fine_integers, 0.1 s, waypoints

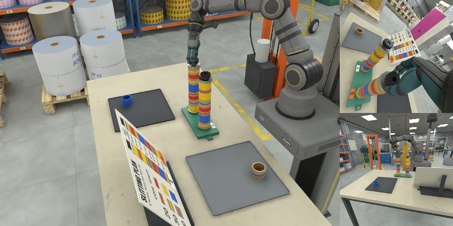R 354 -317 1071, 0 0 -100, 68 73 0, 37, tips 12 13 105, 18 64 105, 4 62 106. Base. Camera 824 749 1646, -25 -77 -59, -94 35 -5
35421,-31720,107072,-11486,-29222,27,3712,1226,1332,10460,1794,6384,10516,366,6224,10589,0,0,0

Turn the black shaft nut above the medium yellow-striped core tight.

35451,-31721,107081,-16551,-26676,-2,1997,1391,2915,10162,1747,5451,10368,363,5747,10430,-4,48,0
